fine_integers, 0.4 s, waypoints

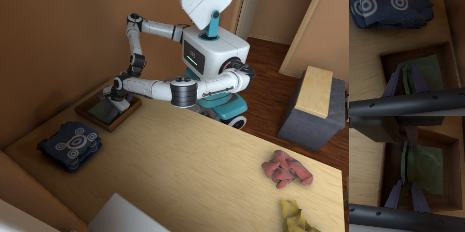R 511 -97 33, 44 -1 -90, 47 -85 24, 28. L 611 -24 35, 41 -28 -87, 43 -78 46, 29. Base. Camera 571 707 690, -29 -64 -71, -91 42 0
51131,-9714,3290,28255,8055,6557,2776,61057,-2432,3540,25946,7491,4641,2853,0,0,0

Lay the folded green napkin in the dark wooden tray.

50289,-8664,4381,28239,8050,6573,2776,60223,-1355,4635,25952,7485,4635,2853,0,3,3
